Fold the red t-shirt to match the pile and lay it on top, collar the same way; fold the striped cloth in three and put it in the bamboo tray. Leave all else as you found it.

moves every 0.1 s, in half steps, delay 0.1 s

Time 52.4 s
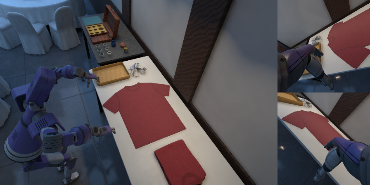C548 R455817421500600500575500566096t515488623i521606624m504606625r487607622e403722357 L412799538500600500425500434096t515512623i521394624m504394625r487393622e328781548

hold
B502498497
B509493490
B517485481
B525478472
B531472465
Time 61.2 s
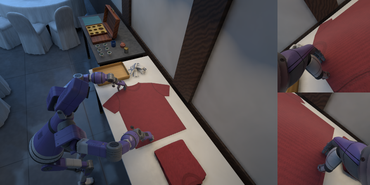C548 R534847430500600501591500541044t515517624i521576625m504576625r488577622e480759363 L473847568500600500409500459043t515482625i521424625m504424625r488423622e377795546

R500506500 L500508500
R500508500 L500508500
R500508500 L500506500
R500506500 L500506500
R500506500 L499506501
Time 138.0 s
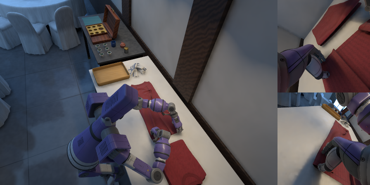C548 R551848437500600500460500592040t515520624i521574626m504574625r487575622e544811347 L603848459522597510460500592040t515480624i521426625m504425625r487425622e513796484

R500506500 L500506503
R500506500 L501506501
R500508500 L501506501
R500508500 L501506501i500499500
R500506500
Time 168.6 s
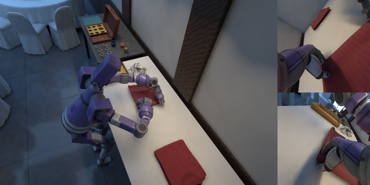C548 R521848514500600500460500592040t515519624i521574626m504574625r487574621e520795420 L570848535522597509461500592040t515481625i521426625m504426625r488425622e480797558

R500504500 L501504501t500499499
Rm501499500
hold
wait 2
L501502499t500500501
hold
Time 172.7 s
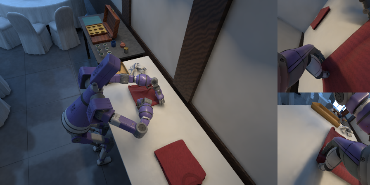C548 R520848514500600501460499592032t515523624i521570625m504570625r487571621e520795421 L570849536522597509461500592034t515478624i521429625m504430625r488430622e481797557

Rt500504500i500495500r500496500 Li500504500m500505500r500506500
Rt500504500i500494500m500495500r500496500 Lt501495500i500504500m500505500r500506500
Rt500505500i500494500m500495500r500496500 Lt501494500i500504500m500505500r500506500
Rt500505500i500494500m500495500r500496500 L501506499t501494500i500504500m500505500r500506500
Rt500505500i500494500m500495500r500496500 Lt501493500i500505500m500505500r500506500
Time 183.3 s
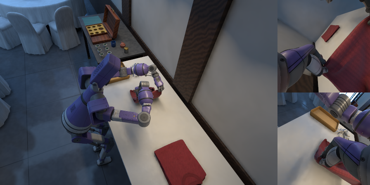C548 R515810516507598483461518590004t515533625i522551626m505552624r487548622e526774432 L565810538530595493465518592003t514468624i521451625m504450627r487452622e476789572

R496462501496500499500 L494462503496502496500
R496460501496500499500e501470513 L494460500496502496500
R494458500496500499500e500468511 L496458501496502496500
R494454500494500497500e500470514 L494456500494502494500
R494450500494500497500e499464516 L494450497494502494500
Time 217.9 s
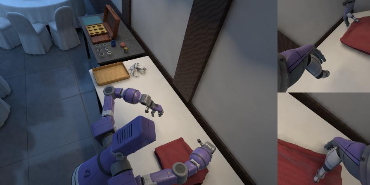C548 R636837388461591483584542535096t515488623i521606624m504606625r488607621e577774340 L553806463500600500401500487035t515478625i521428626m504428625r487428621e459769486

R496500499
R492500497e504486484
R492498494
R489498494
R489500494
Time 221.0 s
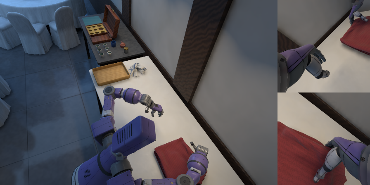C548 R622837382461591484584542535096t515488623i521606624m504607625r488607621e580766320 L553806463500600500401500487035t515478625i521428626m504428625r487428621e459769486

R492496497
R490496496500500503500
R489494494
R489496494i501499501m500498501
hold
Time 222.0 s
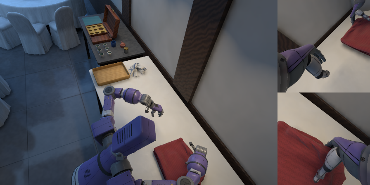C548 R620835381461590484583543535096t515488623i521605624m504606625r488607621e580765317 L553806463500600500401500487035t515478625i521428626m504428625r487428621e459769486

Ri500499500
R504500501i500497501
R518502510i500495502
R535502519i500494502e500508542
R547502519i500501500m500501500
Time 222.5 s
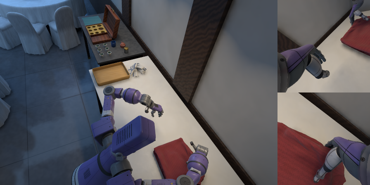C548 R624836383460590484583543535096t515488623i521601625m504605625r488607621e580766322 L553806463500600500401500487035t515478625i521428626m504428625r487428621e459769486

R549502513i500504499m500502500
R544504499i500505499
R538504485500502497500i500503499
R540504472
R540504463
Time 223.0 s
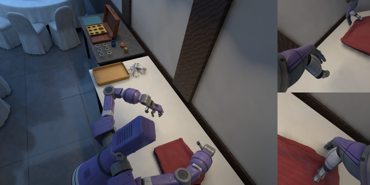C548 R636836381461590484584543535096t515488623i521604625m504606625r488607621e579771331 L553806463500600500401500487035t515478625i521428626m504428625r487428621e459769486

R533504459
R526502458
R517502460
R509502466
R503500480
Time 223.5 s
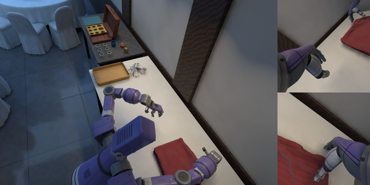C548 R642837370461591484584542534096t515488623i521602625m504606625r488607621e580773327 L553806463500600500401500487035t515478625i521428626m504428625r487428621e459769486

hold
hold
R499496501
R497474500501500499500
R497450497503498494500e500462472
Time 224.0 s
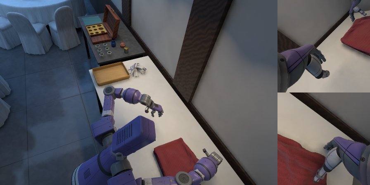C548 R641835370461591484584542535096t515488623i521602625m504606625r488607621e580771325 L553806463500600500401500487035t515478625i521428626m504428625r487428621e459769486

R493436496503498492500e497452460
R489430494503500492500e496448456
R483434491504502493500
R476434490504504493500
R462434484503506494500
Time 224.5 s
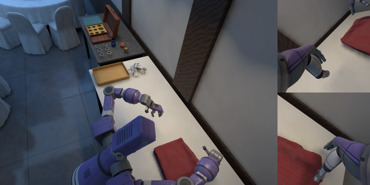C548 R638817368469594487587534535096t515488623i521602625m504606625r488607621e579758313 L553806463500600500401500487035t515478625i521428626m504428625r487428622e459769486

R446434477501508496500
R432440471501510496500
R421442466501510496500e469460424
R415446463501510499500e463462426
R414452462501510499500e465478431
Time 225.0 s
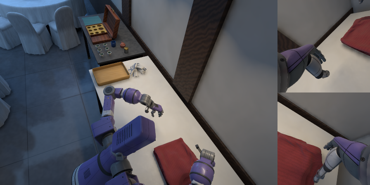C548 R619800361473596492592528528096t515488623i521602625m504606625r488607621e571747293 L553806463500600500401500487035t515478625i521428626m504428625r487428621e459769486

R417460462501510499500e472504435
R424462463501510499500e479522442
R429468463500508500500e482522453
R431472464499508499500e479516456
R435476466499508499500e479512462
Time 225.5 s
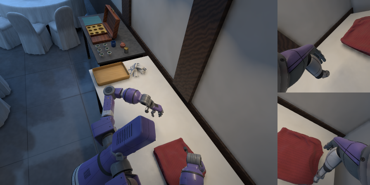C548 R598790351476597495595525520096t515488623i521602625m504606625r488607621e564751277 L553806463500600500401500487035t515478625i521428626m504428625r487428621e459769486

R438478466499506501500e477506466
R444484469499506501500e480506472
R452488474e487516476
R472494486499502501500
R493500496
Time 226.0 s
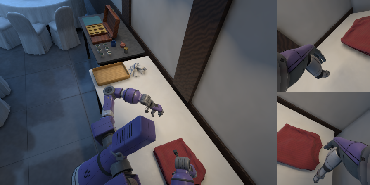C548 R585786343477597496596524515096t515488623i521602625m504606625r488607621e559754270 L553806463500600500401500487035t515478625i521428626m504428625r487428622e459769486

R500500500
R500500500501500501500
hold
hold
hold
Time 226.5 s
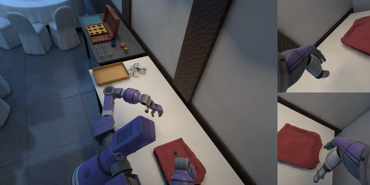C548 R584786343476597497596524515096t515488623i521602625m504606625r488607621e559754269 L553806463500600500401500487035t515478625i521428626m504428625r487428622e459769486

B500502500
B500505500
B500507500
B500508500
B499510500
B499512500
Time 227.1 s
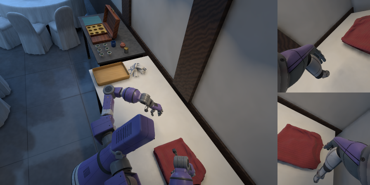C548 R583786346476597496596524515096t515488623i521602625m504606625r488607621e558754273 L552806466500600500401500487035t515478625i521428626m504428625r487428622e457769489

B500513500
B500515500
B500517500
B499518500
B499520500
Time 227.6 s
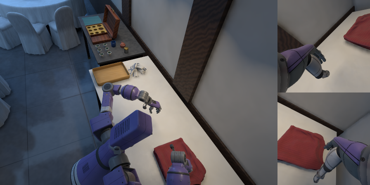C548 R580786354476597497596524515096t515488623i521602625m504606625r488607621e554754281 L549806473500600500401500487035t515478625i521428626m504428625r487428621e454769497

B499522500
B499524500
B500525500
B500526500
B499527500
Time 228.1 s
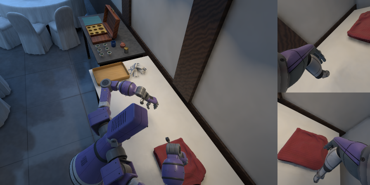C548 R574786365476597496596524515096t515488623i521602625m504606625r488607621e548754293 L543806485500600500401500487035t515478625i521428626m504428625r487428621e448769509

B499529500
B499530500
B499531499
B499532499
B499533500
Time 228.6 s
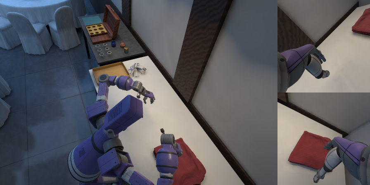C548 R567786382476597497596524515096t515488623i521602625m504606625r488607621e541754308 L536806501500600500401500487035t515478625i521428626m504428625r487428622e442769524

B499535500
B499536500
B499537500
B499537500
B499538500
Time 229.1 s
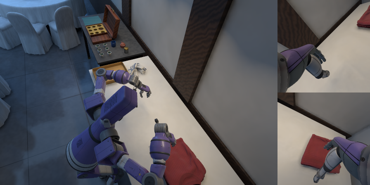C548 R559786398476597497596524515096t515488623i521602625m504606625r488607621e533754326 L528806517500600500401500487035t515478625i521428626m504428625r487428621e433769542

B499538500
B499539500
B498540500
B498540500
B499540500
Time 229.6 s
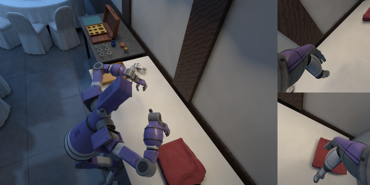C548 R549786419476597497596524515096t515488623i521602625m504606625r488607621e524754346 L518806539500600500401500487035t515478625i521428626m504428625r487428622e424769562

B499539500
B499540500
B499540500
B499540499
B499540499
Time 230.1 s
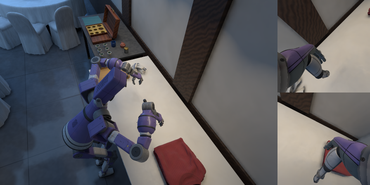C548 R540786439476597497596524515096t515488623i521602625m504606625r488607621e514754366 L509806559500600500401500487035t515478625i521428626m504428625r487428622e415769582

B499540500
B499540500
B499539500
B498539500
B498538500
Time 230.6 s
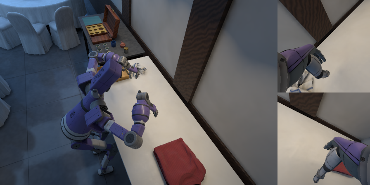C548 R532786457476597497596524515096t515488623i521602625m504606625r488607621e505754386 L501806577500600500401500487035t515478625i521428626m504428625r487428621e406769602

B499537500
B499537500
B499536500
B499535500
B499534500
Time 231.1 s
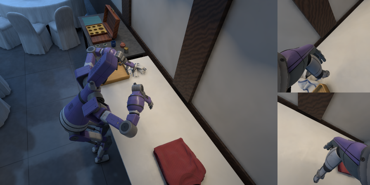C548 R523786476476597497596524515096t515488623i521602625m504606625r488607621e497754404 L492806595500600500401500487035t515478625i521428626m504428625r487428621e397769620

B499533500
B499532500
B499531500
B499530500
B499529500
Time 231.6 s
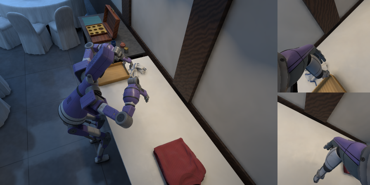C548 R516786492476597497596524515096t515488623i521602625m504606625r488607621e489754420 L485806612500600500401500487035t515478625i521428626m504428625r487428622e390769636

B500527500
B500525499
B499524499
B499523500
B499521500
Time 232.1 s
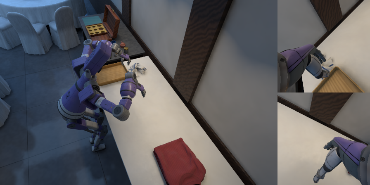C548 R510786505476597497596524515096t515488623i521602625m504606625r488607621e483754433 L479806625500600500401500487035t515478625i521428626m504428625r487428622e384769649

B499519500
B500518500
B500516500
B500515500
B499513500
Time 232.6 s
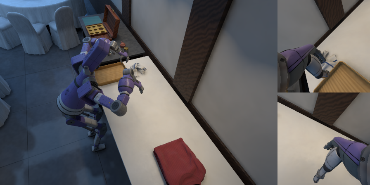C548 R505786514476597497596524515096t515488623i521602625m504606625r488607621e479754441 L475806634500600500401500487035t515478625i521428626m504428625r487428621e380769658

B499512500
B500510500
B500507500
B500506500
B500504500
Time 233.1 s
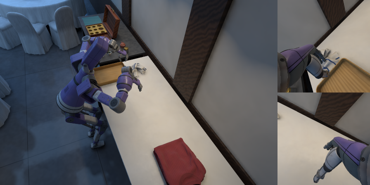C548 R503786519476597497596524515096t515488623i521602625m504606625r488607621e477754446 L472806639500600500401500487035t515478625i521428626m504428625r487428622e378769662

hold
hold
hold
R506508520501496499500t500505501i500497500m500495500r500494500 L506502506
R511514542501490496500t500510501i500491500m500489500r500488500 L511504514499498501500
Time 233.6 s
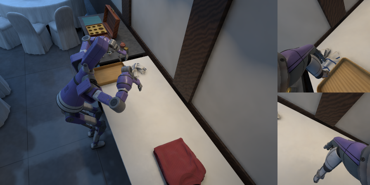C548 R503786520476597497596524515096t515488623i521602625m504606625r488607621e478754447 L472806639500600500401500487035t515478625i521428626m504428625r487428621e378769663

R514520554501488496500t500512501i500491500m500488500r500487500 L515508518500498503500
R515520555501488496500t500513501m500488500r500487500 L518508518500498503500
R515524561501486496500t500513500i500493499m500488500r500487500 L518506518500498503500
R517526568503486494500t500512500i500490500m500488500r500487500 L520506520500498503500
R520528571503484494500t500511500i500490500m500488500r500487500e527496550 L520508523500496503500
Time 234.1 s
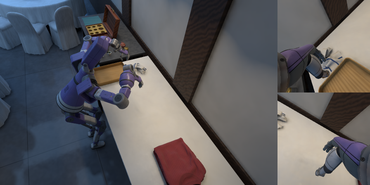C548 R507792536480598495594520527067t515506625i521589626m504588625r488587621e486753459 L477808645497600499401497485035t515478625i521428626m504428625r487428621e383769663

R518530572501482493500t500511500i500489500m500488500r500494500 L523508523500496503500
R518532575503482492500i500494500m500495500r500495500 L523508526500496503500
R521534578504484493500t500502500i500495500m500495500r500497500 L524510527500498503500
R522536579504482493500t500502500i500496500m500498500 L524510527500498503500
R520538579504482493500t500508499i500493499m500496499 L525508526500496503500
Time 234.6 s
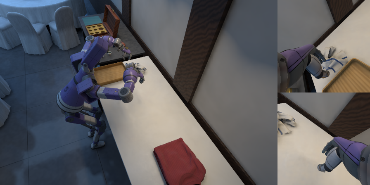C548 R514802559488599494589513544043t515518625i521576626m504575625r488575621e493755475 L484811652494600499402494482035t515478625i521428626m504428625r487428621e389769663

R520538579503484494500t500501500i500498500m500499500e518514564 L525508526500496503500
R521540581503486494500t500500499e515514567 L525510526500496503500
R520540576504486493500t500497500i500502500e512520564 L524510527500496503500
R521540575506488494500e510524561 L523508526500496503500
R520538571506490494500e507524561 L523508523500498503500
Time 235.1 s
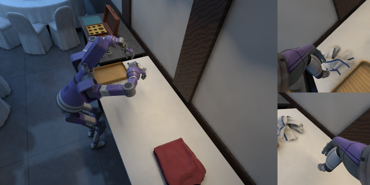C548 R519812578493600495583508556039t515520624i521574625m504574625r488575621e497760493 L490813659491600498403491479035t515478625i521428626m504428625r487428621e397769662

R518540569506490494500e504522561 L521508524500498503500
R518538567504490496500e500522557 L521508524500498503500e528496494
R517536562503490494500e498526555 L520508523500496503500
R517532557503492494500 L520506520
R515534552504492496500 L517508517500498503500
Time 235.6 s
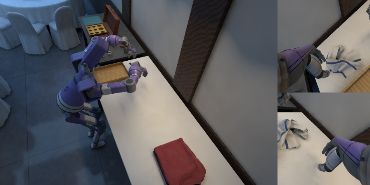C548 R524823598498600498577503564040t515519624i521574625m504574625r488575621e497766509 L496815665488599497404487477035t515478625i521428626m504428625r487428622e404769660

R513530550504492496500 L517504517
R510526541503494497500 L514506514499498501500
R506514523
R501504507
R501500499501500499500
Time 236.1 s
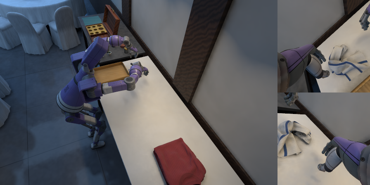C548 R527829607499600500574501567040t515519624i521574625m504574625r488575621e496771516 L499816668486599496404486475035t515478625i521428626m504428625r487428621e408769659

L500500500
R500500497
R500496486499496499500 L499500496500508500500
R499492470500492497500 L496500490500516497500
R499488462501492496500 L493500487500520497500
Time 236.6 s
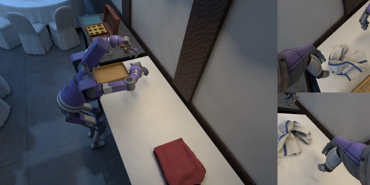C548 R527828605501600500572500569040t515519624i521574625m504574625r488575621e497771512 L498816668487599497403486479035t515478625i521428626m504428625r487428621e407770659

R499488459501490496500 L492500486500524497500
R499488456500488497500e506484449 L490502487499526496500
R497488452499488496500 L492504486499526496500
R497486449500488494500 L492504483499528496500
R497486446500488494500 L490508484499530496500
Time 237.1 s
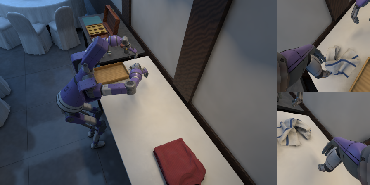C548 R526824591506600501564495577040t515519624i521574625m504574625r488575621e498768497 L496817663490600500401490506035t515478625i521428626m504428625r487428621e403772660

R497484443500488494500 L490508484499530496500
R497484441500486494500 L492508483499532496500e493504501
R499484439501486496500 L490510482499534496500e496504501
R499484436500484494500 L490510482497534494500e499508501
R499484436500484494500 L492512483497536494500
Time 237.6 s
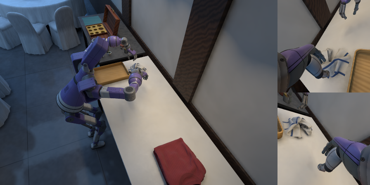C548 R526820576511599503554492584040t515519624i521574625m504574625r488575621e496766479 L494819659494600501406494533035t515478625i521428626m504428625r487428621e402774661

R497484438500486494500 L492512483499536496500
R497484438500486494500 L492514483499534496500
R497482438500486494500e475494438 L493514484499534496500
R497482438500486494500e472494438 L493514484499534496500
R499484439500484494500e471500442 L493516484500534497500
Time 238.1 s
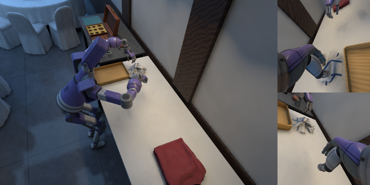C548 R525815559517598505541488590040t515519624i521574625m504574625r488575621e489765460 L492823655499600500422499562035t515478625i521428626m504428625r487428621e403777660

R500488443500486494500e469502449 L494520486500532497500
R499486445500488494500 L496522487499530499500
R496486448500488497500 L496524487499528501500
R499486450500488497500 L497524489501528501500
R499488453499488496500 L497526489501526501500
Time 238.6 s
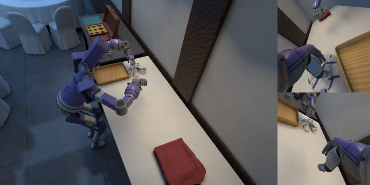C548 R525811544521597508529486595040t515519624i521574625m504574625r488575621e481767447 L490828651501600500443500582035t515478625i521428626m504428625r487428621e408781658

R499490459499490496500 L497524492500522500500
R500490460500492497500 L497524492500522500500
R500492466500492497500 L499522493500518500500
R501494479 L500512494500512500500
R500498494
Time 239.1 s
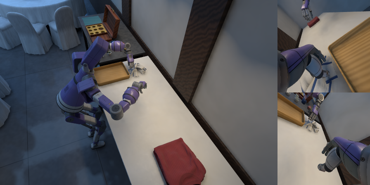C548 R525809533524597510520485597040t515519624i521574625m504574625r488575621e475768440 L490835648501600500461500592035t515478625i521428626m504428625r487428621e413784656

L499500501
hold
hold
hold
hold
L500500503
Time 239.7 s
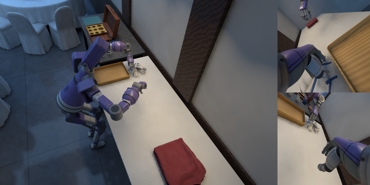C548 R525809533524597510520485597040t515519624i521574625m504574625r488575621e475768440 L490835648501600500462500592035t515478625i521428626m504428625r487428621e413784657

hold
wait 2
L500502500
L500506500
L500510500
L500512500
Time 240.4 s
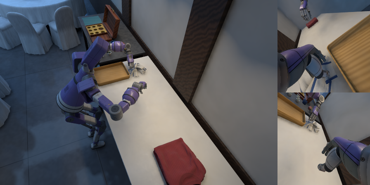C548 R525809533524597510520485597040t515519624i521574625m504574625r488575621e475768440 L490836649501600500462500592035t515478625i521428626m504428625r487428621e413784656

L500512500
L499512501
L499512501e500498500
L500512500
L500510500
